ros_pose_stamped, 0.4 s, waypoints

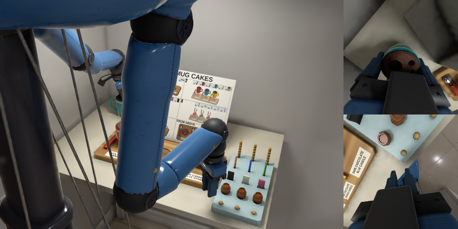R 321 -236 88, 2 -1 -100, -50 -87 0, 22. L 625 379 70, 11 -8 -99, -62 -79 0, 83. Base. Camera -432 -582 843, 72 47 -51, 56 -83 3
right_pose: {position: {x: 0.3214, y: -0.2360, z: 0.0876}, orientation: {x: 0.966, y: -0.258, z: 0.012, w: 0.002}}
right_gripper: {position: 0.0222}
left_pose: {position: {x: 0.6246, y: 0.3786, z: 0.0701}, orientation: {x: 0.942, y: -0.327, z: 0.067, w: 0.022}}
left_gripper: {position: 0.0829}
base: {forward: 0.0000, left: 0.0000, turn_left: 0.000}

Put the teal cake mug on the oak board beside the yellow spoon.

right_pose: {position: {x: 0.3224, y: -0.2360, z: 0.0877}, orientation: {x: 0.966, y: -0.258, z: 0.012, w: 0.003}}
left_pose: {position: {x: 0.6229, y: 0.3775, z: 0.0841}, orientation: {x: 0.941, y: -0.330, z: 0.067, w: 0.021}}
left_gripper: {position: 0.0747}
